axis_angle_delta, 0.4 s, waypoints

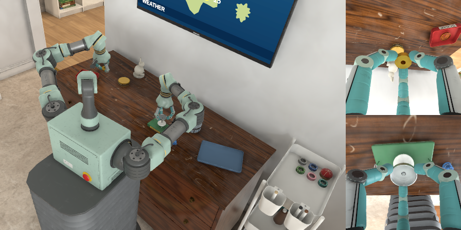R 556 -13 99, 0 0 -100, -63 -78 0, 42, tips 0 -28 146, 25 15 146, -26 14 146. L 559 419 226, 34 14 -93, -61 79 -10, 24, tips 0 20 146, 18 -10 146, -18 -10 147. Base. Camera -579 -641 1216, 68 34 -65, 53 -84 12

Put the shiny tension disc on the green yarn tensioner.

right position: 0.0 0.0 -0.8; gripper: 2.7; thumb: 0.0 1.2 -0.4; index: -1.6 -1.0 -0.7; middle: 1.7 -0.9 -0.7
left position: 0.0 0.0 0.0; gripper: 0.9; thumb: -0.1 -1.1 -0.4; index: -1.1 0.6 -0.6; middle: 1.2 0.8 -0.6
base: 0.0 0.0 0.0
